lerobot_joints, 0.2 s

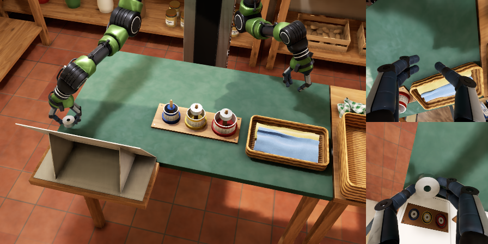R joints 13 36 58 -32 -70 -124, 693 -421 63, 0 0 -100, -43 90 0, 39, tips 0 -29 145, 12 27 147, -12 28 146. L joints 35 -11 132 -16 -84 -158, 347 439 127, 0 0 -100, 50 86 0, 31, tips 0 25 145, 12 -23 146, -12 -23 147. Torso joints 690. Base. Camera 1524 223 1187, -63 -13 -76, -22 97 1
{"right_j1.pos": 13.2, "right_j2.pos": 36.1, "right_j3.pos": 58.1, "right_j4.pos": -32.2, "right_j5.pos": -69.8, "right_j6.pos": -124.0, "right_grip.pos": 31, "right_thumb_x.pos": 0.0, "right_thumb_y.pos": -28.9, "right_thumb_z.pos": 144.8, "right_index_x.pos": 11.5, "right_index_y.pos": 27.2, "right_index_z.pos": 146.5, "right_middle_x.pos": -11.5, "right_middle_y.pos": 27.7, "right_middle_z.pos": 146.3, "left_j1.pos": 34.5, "left_j2.pos": -11.2, "left_j3.pos": 132.3, "left_j4.pos": -15.9, "left_j5.pos": -83.9, "left_j6.pos": -158.4, "left_grip.pos": 24, "left_thumb_x.pos": 0.0, "left_thumb_y.pos": 24.5, "left_thumb_z.pos": 145.3, "left_index_x.pos": 11.5, "left_index_y.pos": -23.2, "left_index_z.pos": 146.5, "left_middle_x.pos": -11.5, "left_middle_y.pos": -23.2, "left_middle_z.pos": 146.5, "t1.pos": 689.6, "forward.pos": 0.0, "left.pos": 0.0, "turn_left.pos": 0.0}

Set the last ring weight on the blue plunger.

{"right_j1.pos": 11.2, "right_j2.pos": 32.6, "right_j3.pos": 68.1, "right_j4.pos": -30.8, "right_j5.pos": -75.0, "right_j6.pos": -128.4, "right_grip.pos": 20, "right_thumb_x.pos": 0.0, "right_thumb_y.pos": -12.9, "right_thumb_z.pos": 139.5, "right_index_x.pos": 11.5, "right_index_y.pos": 13.1, "right_index_z.pos": 142.8, "right_middle_x.pos": -11.5, "right_middle_y.pos": 13.6, "right_middle_z.pos": 142.7, "left_j1.pos": 34.6, "left_j2.pos": -11.2, "left_j3.pos": 132.3, "left_j4.pos": -15.9, "left_j5.pos": -83.8, "left_j6.pos": -158.4, "left_grip.pos": 25, "left_thumb_x.pos": 0.0, "left_thumb_y.pos": 24.6, "left_thumb_z.pos": 145.3, "left_index_x.pos": 11.5, "left_index_y.pos": -23.6, "left_index_z.pos": 146.8, "left_middle_x.pos": -11.5, "left_middle_y.pos": -23.5, "left_middle_z.pos": 146.4, "t1.pos": 689.7, "forward.pos": 0.0, "left.pos": -0.1, "turn_left.pos": 0.0}
